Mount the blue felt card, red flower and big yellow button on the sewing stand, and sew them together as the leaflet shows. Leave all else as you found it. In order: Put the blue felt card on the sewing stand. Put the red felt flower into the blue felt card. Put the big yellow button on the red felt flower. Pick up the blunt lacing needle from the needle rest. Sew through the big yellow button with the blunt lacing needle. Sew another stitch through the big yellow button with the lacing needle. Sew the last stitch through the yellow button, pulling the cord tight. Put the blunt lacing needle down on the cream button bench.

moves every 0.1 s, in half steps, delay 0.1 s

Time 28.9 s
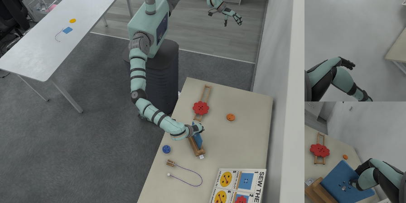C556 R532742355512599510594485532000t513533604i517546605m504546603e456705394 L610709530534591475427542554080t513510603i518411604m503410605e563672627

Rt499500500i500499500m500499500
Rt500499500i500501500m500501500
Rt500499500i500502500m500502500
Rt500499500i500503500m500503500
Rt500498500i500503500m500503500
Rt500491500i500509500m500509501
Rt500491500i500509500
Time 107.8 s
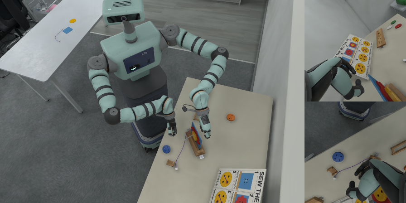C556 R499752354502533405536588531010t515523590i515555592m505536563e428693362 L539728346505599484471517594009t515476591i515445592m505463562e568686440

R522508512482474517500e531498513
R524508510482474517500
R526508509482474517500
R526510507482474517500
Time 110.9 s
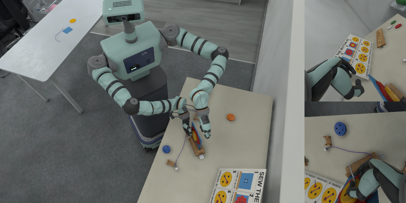C556 R526757355541509409497600509007t515525591i515553592m505536563e450696375 L539728346505598483471517594009t515476591i515445592m505463562e568686440

Ri500495500
Rt500501500i500494500
Rt500502500i501494499
Rt500503500i501496499
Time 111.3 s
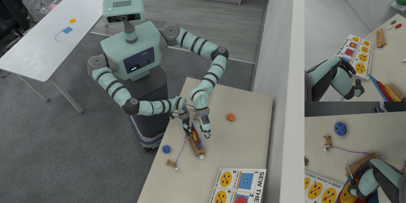C556 R526757355541509409497600509000t515528591i515546592m505536563e450696375 L539728346505598483471517594009t515476591i515445592m505463562e568686440

Rt500504500
Rt500502500
Rt500502498i500497498m500500499
Rt501505497i501495497m500500498
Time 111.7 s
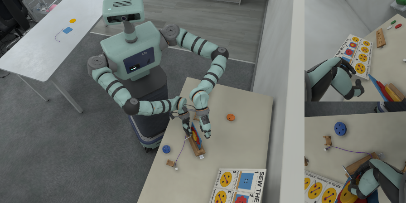C556 R526757355541509409497600509000t515530591i516543592m505536563e450696375 L539728346505598483471517594009t515476591i515445592m505463562e568686440

Rt500507496i501493496m500500497
Rt501506497i501495497m500500498
Rt500502499i499499499m500500501
Rt500500499i499502500m500500502
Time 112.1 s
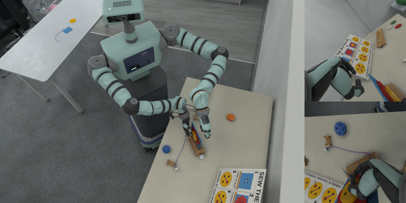C556 R526757355541509409497600509000t515529591i518541591m505536560e450696375 L539728346505598483471517594009t515476591i515445592m505463562e568686440

Rt500499500i499503501
Rt500498500i499503501
Rt500497500i499503500
Rt500494500i499507500
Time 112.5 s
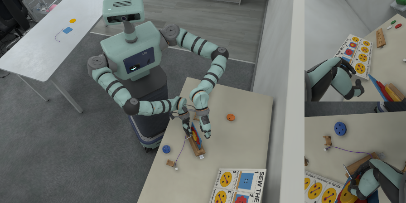C556 R526757355540509409497600509000t515529591i516544592m505536562e450696375 L539728346505599484471517594009t515476591i515445592m505463562e568687440

Rt500496500i499508500
Rt500499500
Rt500502500
R497498499
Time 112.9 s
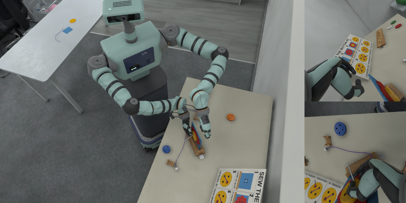C556 R526757355541509409497600509007t515524591i515552592m505536562e450696375 L539728346505598483471517594009t515476591i515445592m505463562e568686440

R499498498
R498498497
R499496498
hold
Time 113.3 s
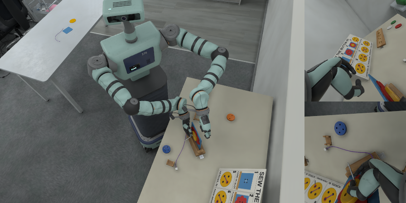C556 R526757354541509409497600509006t515526591i515553592m505536562e450697375 L539728346505598483471517594009t515476591i515445592m505463562e568686440

hold
hold
hold
Rt500505500i501495500
hold
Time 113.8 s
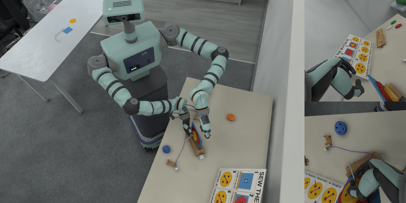C556 R526757354541509409497600509006t515526591i515553592m505536562e450697375 L539728346505598483471517594009t515476591i515445592m505463562e568686440

Ri500495500
Rt500503500i500495500
Ri500495500
Rt500503499i501495499
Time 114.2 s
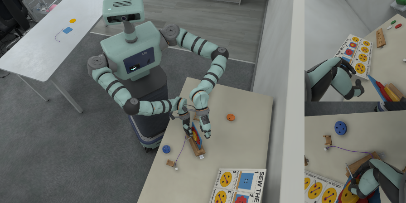C556 R526757354541509409497600509000t515531591i515547592m505536562e450697375 L539728346505598483471517594009t515476591i515445592m505463562e568686440

Rt500500499i500499499
Rt501503497i501497497m500500499
Rt501506496i501495496m500500497
Rt501507496i501494496
